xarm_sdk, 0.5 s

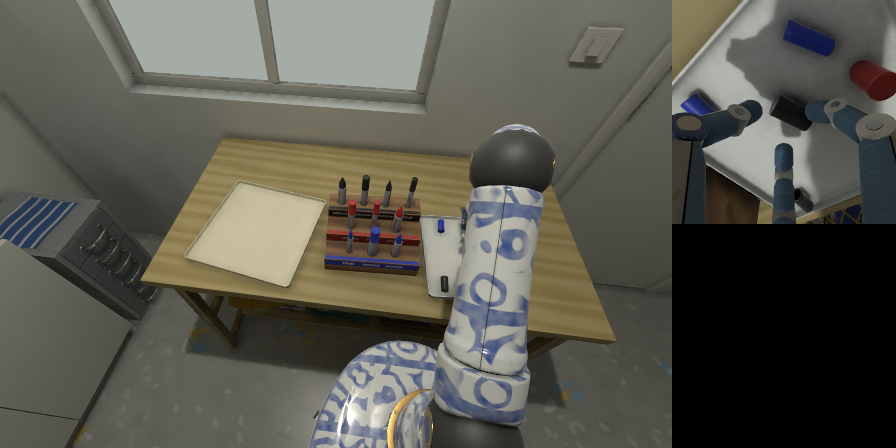R 570 -151 48, 0 1 -100, -92 -40 0, 43, tips 0 -29 147, 25 15 147, -25 15 147. Base. Camera 15 161 751, 61 8 -79, 13 -99 0
arm.set_servo_cartesian([570.0, -150.7, 48.2, 179.9, 0.4, -66.5])
arm.set_gripper_position(255)
arm.move_thumb(0.0, -29.4, 146.8)
arm.move_index(25.3, 14.7, 146.7)
arm.move_middle(-25.4, 14.6, 146.6)
base.move(0.0, 0.0, 0.0)

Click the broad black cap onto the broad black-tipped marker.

arm.set_servo_cartesian([570.9, -150.5, 19.6, 180.0, 0.4, -66.5])
arm.set_gripper_position(256)
arm.move_index(25.3, 14.6, 146.7)
arm.move_middle(-25.4, 14.5, 146.6)
base.move(0.0, -0.2, 0.0)
